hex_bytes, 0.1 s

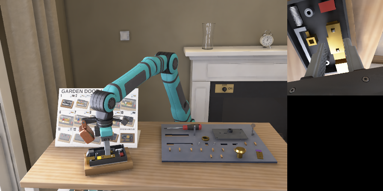R -173 593 1002, 0 100 1, 23 1 -97, 30. Camera 681, -1 33 94, 100 3 0

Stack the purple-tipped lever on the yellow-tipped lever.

9318377ED8007F879DBA1
